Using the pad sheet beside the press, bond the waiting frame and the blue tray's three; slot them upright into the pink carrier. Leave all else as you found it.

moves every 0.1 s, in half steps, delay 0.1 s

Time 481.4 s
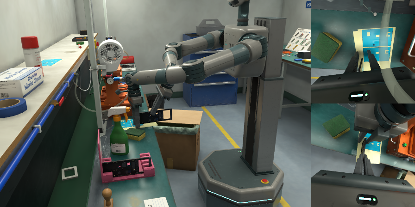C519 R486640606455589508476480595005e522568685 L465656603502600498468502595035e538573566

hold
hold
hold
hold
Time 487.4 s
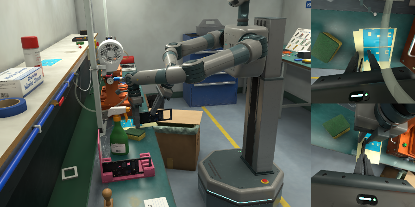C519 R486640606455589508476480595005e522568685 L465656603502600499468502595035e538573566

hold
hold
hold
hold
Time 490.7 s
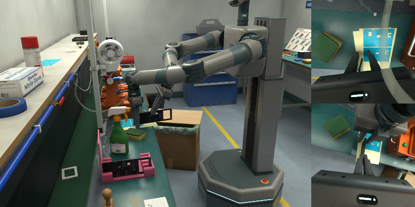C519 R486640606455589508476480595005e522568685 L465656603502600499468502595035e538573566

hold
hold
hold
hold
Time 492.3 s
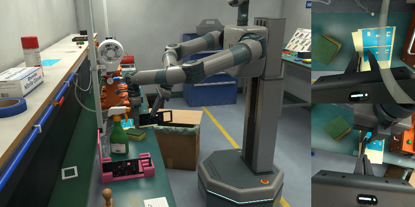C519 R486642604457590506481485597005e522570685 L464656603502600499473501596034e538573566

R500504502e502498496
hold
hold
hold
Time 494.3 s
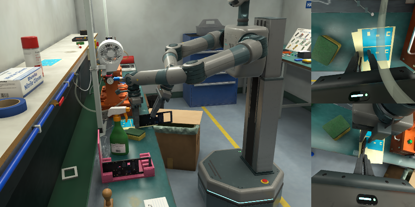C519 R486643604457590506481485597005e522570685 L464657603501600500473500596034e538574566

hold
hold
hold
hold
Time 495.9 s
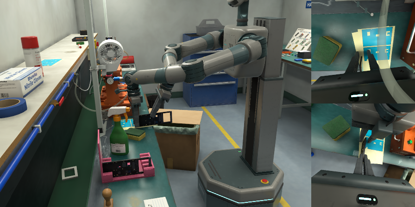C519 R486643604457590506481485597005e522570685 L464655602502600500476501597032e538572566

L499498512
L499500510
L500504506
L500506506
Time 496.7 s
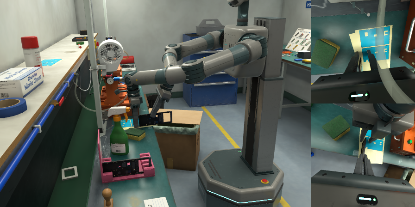C519 R486643605457590506481485597005e522570685 L463657604502600502479499598035e538573566

L502522506502500498500
hold
hold
hold
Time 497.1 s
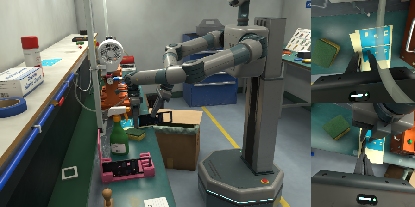C519 R486643605457590506481485597005e522570685 L463657603501600501479499598034e538573567

hold
hold
hold
hold
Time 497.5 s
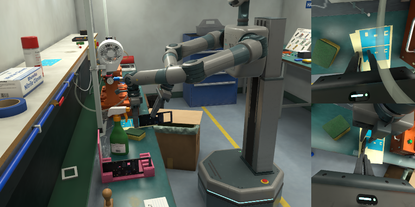C519 R486643605457590506481485597005e522570685 L463657603501600501479499598034e538573567

hold
hold
hold
hold
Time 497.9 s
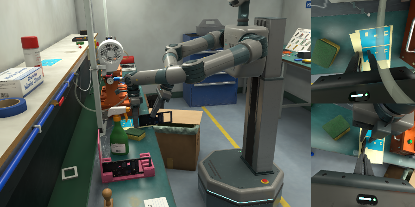C519 R486643605457590506481485597005e522570685 L463657603501600501479499598034e538573567

hold
hold
hold
hold
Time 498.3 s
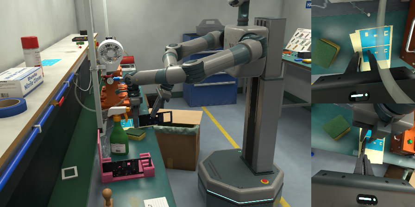C519 R486643605457590506481485597005e522570685 L463657603501600501479499598034e538573567

hold
hold
hold
hold
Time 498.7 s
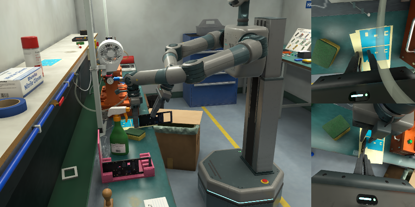C519 R486643605457590506481485597005e522570685 L463657603501600501479499598034e538573567

R498500498502506500500
R496500496502514500500
R494502498
R492502507
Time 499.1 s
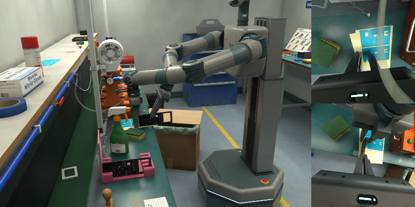C519 R486643604457590507484485597005e523570683 L463657603501600501479499598034e538573567

R493502513
R493500515
R495500512504500500500
R497498510
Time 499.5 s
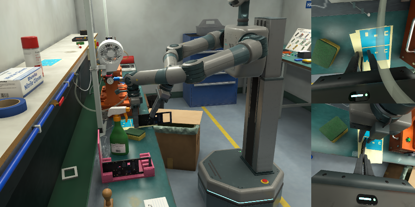C519 R485643605457590509487484598005e523571683 L463657603501600501479499598034e538573567

R497496508506502500500
R497492508
R497490508506502500500
R499488508
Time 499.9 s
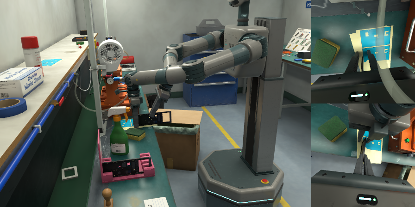C519 R485643606457590510487483598005e523570683 L463657603501600501479499598034e538573567

R500488506
R500488504
R498490504
R498492506498500500500
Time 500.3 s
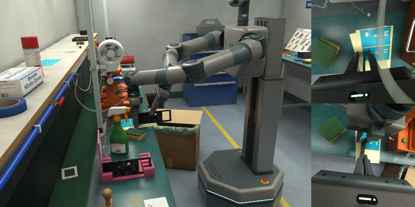C519 R485641607457589513488480597005e523569682 L463657603501600501479499598034e538573567

hold
hold
hold
hold
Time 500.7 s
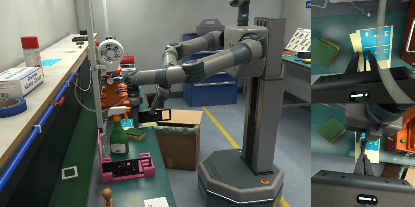C519 R485640607457589512487481597005e522569683 L463657603501600501479499598034e538573567

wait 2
R506500498496502500500
R513500491494502498500
R519504487492502499500
R521508487492502499500
R517512491
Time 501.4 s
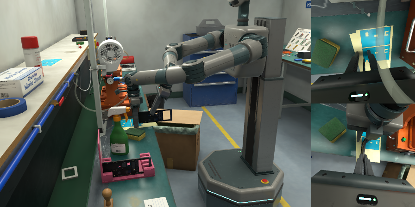C519 R486640606457590510488484598005e522569684 L463657603501600501479499598034e538573567

R514514495496500500500
R508514499
R502514502
R498510506
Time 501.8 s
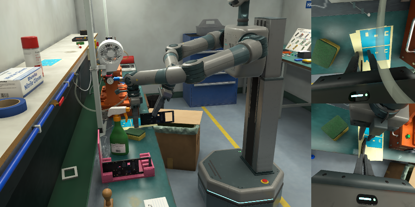C519 R489642605457590508489486598005e522571684 L463657603501600501479499598034e538573567

R499506508
R499502512502500500500
R499500514504500500500
R497500512506500500500
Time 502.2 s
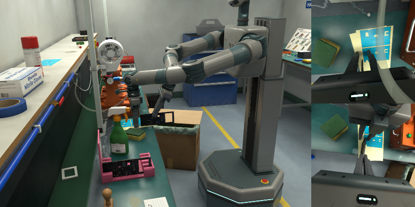C519 R489643606457590508488486598005e522572685 L463657603501600501479499598034e538573567

R497500510508500499500
R497496508e507490483
R496494504506500500500
R494492502506500500500
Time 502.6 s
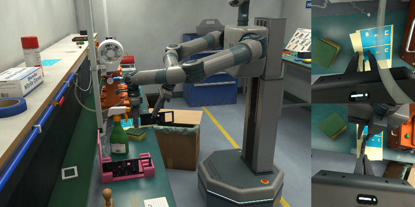C519 R488643607457590510488483598005e522571684 L463657603501600501479499598034e538573567

R490490501
R488492499
R486492501
R488494499
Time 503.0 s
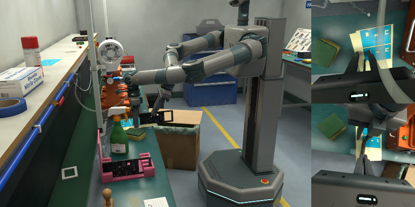C519 R487642607457589513488480597005e523569683 L463657603501600501479499598034e538573567

R488494501
R490494501
R492494501
hold
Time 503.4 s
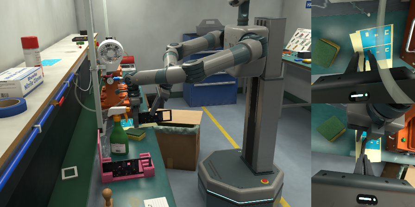C519 R485641607457589513488480597005e523569682 L463657603501600501479499598034e538573567

hold
hold
hold
R504500506498494500500 L502514504
R509500509494490500500 L504506502
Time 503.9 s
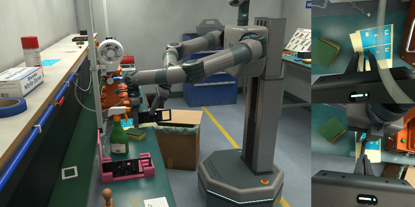C519 R485640607457589513488480597005e523569682 L463657603501600501479499598034e538573567

R513500509492490501500 L504496502
R514500505492494499500 L502488502502500498496
R514500501494498498500 L502486502
R514502499494500498500 L502486504502500498492
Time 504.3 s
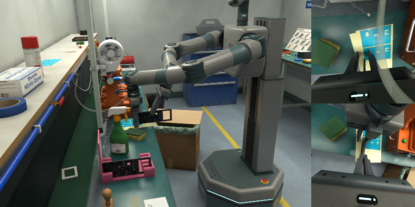C519 R486641608456590508484484597005e520569687 L463656603502600502479499598030e538573566

L503488514500494498494
R506502502 L499492522500490498500
L498494526502490498500
L498496524
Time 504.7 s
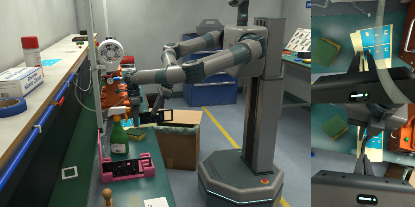C519 R488641607457590505483486598005e520569688 L464655604502600502477498597024e538573566

L499498516502496500500
R502502504 L501500512
L501502508
R502504504 L500504506
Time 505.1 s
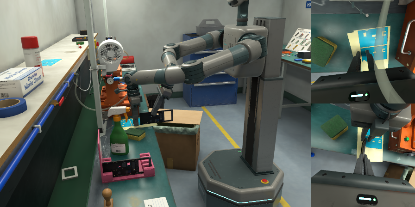C519 R488642607457590505483486598005e520570689 L463656606501600504474497597024e538573567

R500506502 L500508504
R500508502 L502512504
L502516504
R500506502 L502520504
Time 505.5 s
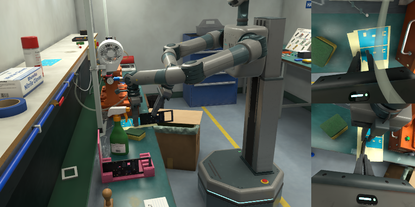C519 R488643607457590505483486598005e520570689 L463656607501600504474497596024e538574567

hold
hold
hold
R498502504
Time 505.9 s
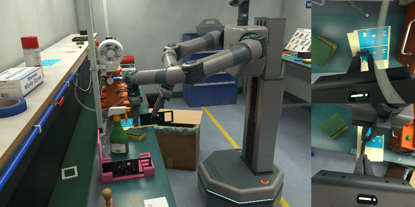C519 R488643608457590505483486598005e520571688 L463656606501600503474497596024e537574567

R496502506
R497502510
R497502512
R497500512504500500500
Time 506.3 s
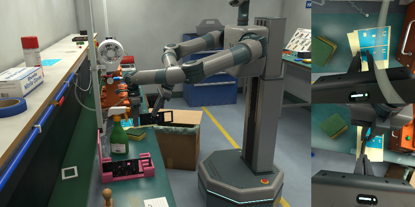C519 R488643608456590505483487598005e520571689 L463657606501600503474497596024e537574568

R497500510506500500500
R496496506508502499500
R496494504508502499500
R496490502
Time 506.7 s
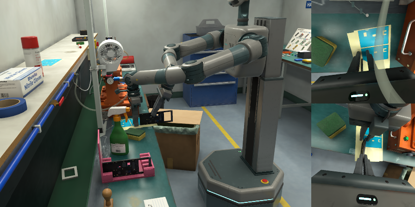C519 R487643609456590507483484597005e519571689 L463657606501600503474498596024e537574568

R492488503506500502500
R492488501
R492490499
R490492499502500500500
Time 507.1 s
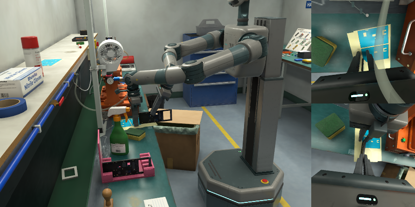C519 R486642609456589510484481597005e521570687 L463657606501600503474498596024e537574568

R490492501
hold
hold
hold
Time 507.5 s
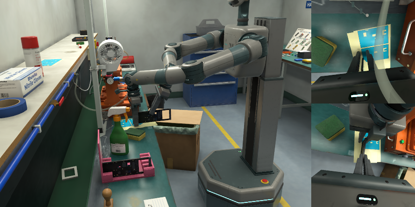C519 R485641609456589511483480597005e521569686 L463657606501600503474498596024e537574568

hold
R502500506496492500500 L502514504
R507500510494486498500e480496531 L502506502
R511500507492486499500 L502496502
R512500503 L502488502502502498503
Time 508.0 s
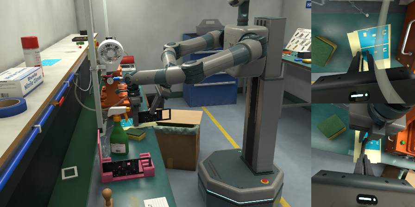C519 R485641610456589507479482596005e519569689 L463656606501600503474497596024e537574568

R512502499494496498500 L502486502
R510502499494500498500 L502486504500500498510
R508502501 L503488510494494496500
R504502504 L501490516488488495500
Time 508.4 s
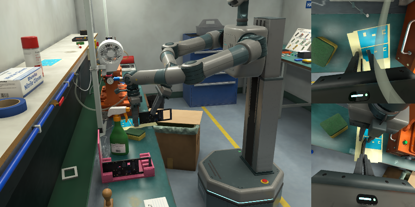C519 R486641610457590503477485596005e518569692 L463656606502600504474497597034e538574567

L499492520484490495500
R502502504498500500500 L497492520483494493500
L497494518486498495500
L499496512
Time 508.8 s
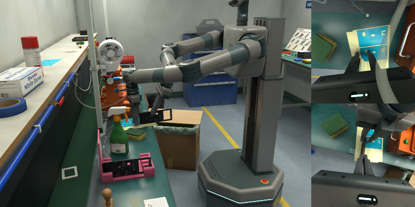C519 R487642610457590502477487596005e517569693 L463656608504600497469504595034e535573571

R502502502 L501498510
R502502500 L501502508
R500506500 L501508508e493502517
R500506502 L501514508
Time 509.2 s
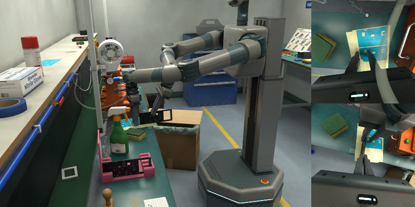C519 R487642610457590502477487596005e517569693 L463656608505600495469506595033e534573573

R500508504 L500518506
L502522506
R498504502
L502522506
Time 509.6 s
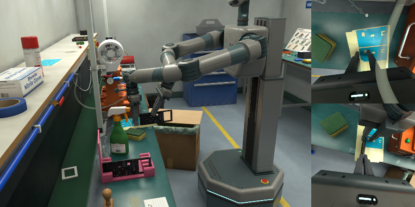C519 R487643610456590502477487596005e517570693 L463656608504600496469505595033e534573573

hold
hold
hold
hold
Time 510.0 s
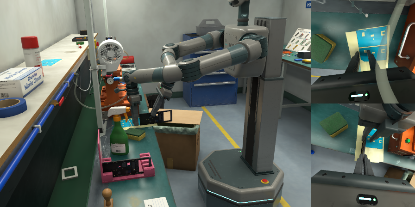C519 R487643610456590502477487596005e518571693 L463656609504600496469505595033e534573573

hold
hold
hold
hold
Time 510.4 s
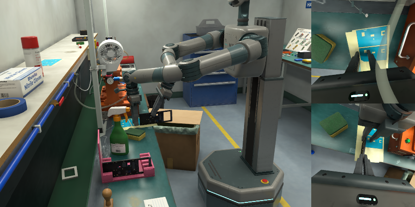C519 R487643610456590502477487596005e517571693 L463656609504600496469505595033e534573573

hold
hold
hold
hold
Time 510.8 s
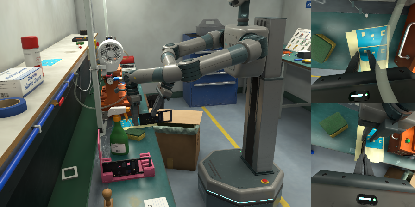C519 R487643610456590502477487596005e517571693 L463656609504600496469505595033e534573573

hold
hold
hold
hold
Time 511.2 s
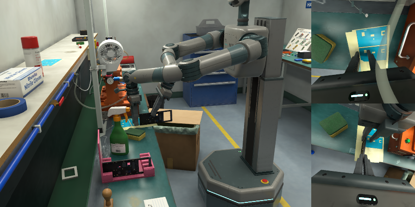C519 R487643610456590502477487596005e517571693 L463656609504600496469505595033e534573573

hold
hold
hold
hold
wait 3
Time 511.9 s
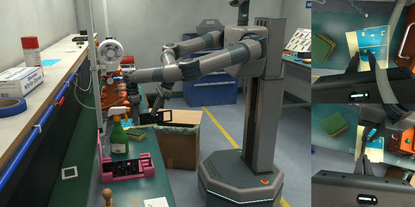C519 R487643610456590502477487596005e517571693 L463656609504600496469505595033e534573573

hold
hold
hold
hold
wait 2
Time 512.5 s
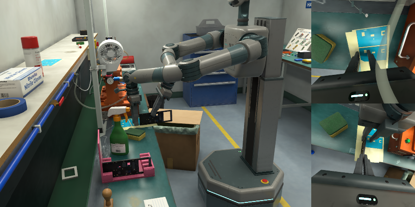C519 R487643610456590502477487596005e517571693 L463656609504600496469505595033e534573573

hold
hold
hold
hold
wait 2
